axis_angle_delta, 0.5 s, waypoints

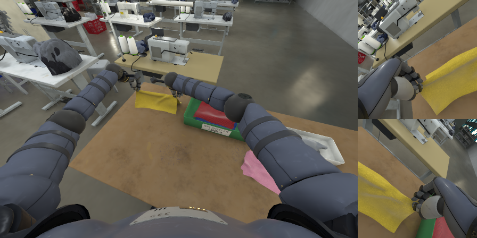R 711 22 110, 4 0 -100, 98 -21 4, 0, tips 16 45 122, 22 57 126, 4 56 124, -13 51 122, -28 53 109. L 762 270 122, 4 0 -100, -98 21 -4, 0, tips 16 -44 122, 20 -56 125, 4 -53 124, -13 -51 122, -27 -52 109. Base. Head 0 52. Camera 125 0 622, 61 0 -79, 0 -100 0

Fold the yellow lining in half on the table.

right position: -0.7 0.0 3.3; rotation: -0.37 -0.68 0.63 1.2; thumb: 0.2 1.3 -0.5; index: -0.2 -1.2 -0.5; middle: 0.1 -0.3 -0.1; ring: 0.0 0.0 0.0; little: 0.0 0.0 0.0
left position: -0.6 0.2 3.5; rotation: -0.59 -0.55 0.59 0.9; thumb: 0.1 -1.4 -0.6; index: 0.0 1.1 -0.4; middle: 0.0 0.4 -0.2; ring: 0.0 0.0 0.0; little: 0.0 0.0 0.0
